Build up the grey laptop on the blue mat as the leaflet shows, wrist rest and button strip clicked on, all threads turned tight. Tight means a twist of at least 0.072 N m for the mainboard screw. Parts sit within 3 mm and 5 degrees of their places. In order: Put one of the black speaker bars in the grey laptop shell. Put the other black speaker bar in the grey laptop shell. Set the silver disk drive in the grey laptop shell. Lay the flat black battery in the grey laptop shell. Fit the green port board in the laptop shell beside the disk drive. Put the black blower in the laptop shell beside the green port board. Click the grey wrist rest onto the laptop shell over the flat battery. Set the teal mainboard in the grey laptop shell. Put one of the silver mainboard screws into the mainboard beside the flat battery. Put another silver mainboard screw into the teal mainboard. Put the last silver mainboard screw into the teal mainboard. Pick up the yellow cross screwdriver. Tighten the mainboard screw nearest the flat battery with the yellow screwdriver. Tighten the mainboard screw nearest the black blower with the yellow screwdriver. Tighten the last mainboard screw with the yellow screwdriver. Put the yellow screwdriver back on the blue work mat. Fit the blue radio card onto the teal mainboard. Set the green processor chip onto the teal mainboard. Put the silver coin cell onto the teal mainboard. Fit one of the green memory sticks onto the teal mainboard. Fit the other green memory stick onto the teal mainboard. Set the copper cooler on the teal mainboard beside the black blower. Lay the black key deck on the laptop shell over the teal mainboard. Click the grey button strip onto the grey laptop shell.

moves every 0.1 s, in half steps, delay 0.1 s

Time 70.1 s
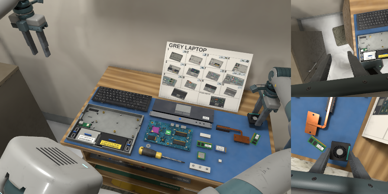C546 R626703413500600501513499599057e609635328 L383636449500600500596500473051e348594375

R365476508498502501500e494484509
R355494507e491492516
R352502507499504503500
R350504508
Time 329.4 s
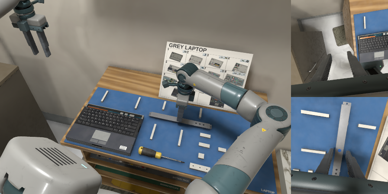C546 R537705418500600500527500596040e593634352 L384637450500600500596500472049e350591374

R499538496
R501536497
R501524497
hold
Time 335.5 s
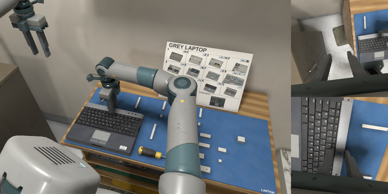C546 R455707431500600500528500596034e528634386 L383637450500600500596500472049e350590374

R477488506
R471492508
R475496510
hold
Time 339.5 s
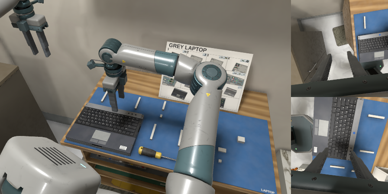C546 R467673410500600501527500596070e545614379 L384636449500600500596500472049e350591374

hold
hold
hold
hold
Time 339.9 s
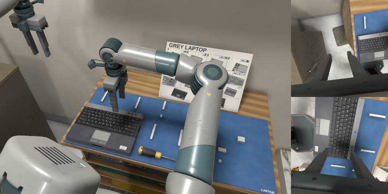C546 R467673410500600500527500596070e546614379 L383637450500600500596500472049e350591374

hold
hold
hold
hold
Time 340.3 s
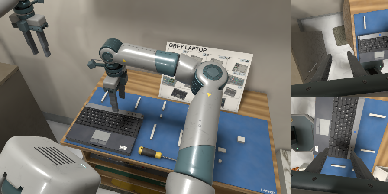C546 R467673410500600500527500596070e546614379 L383637450500600500596500472049e350591374

hold
hold
hold
hold
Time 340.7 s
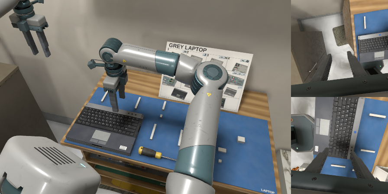C546 R467673410500600500527500596070e546614379 L383637450500600500596500472049e350591374

done
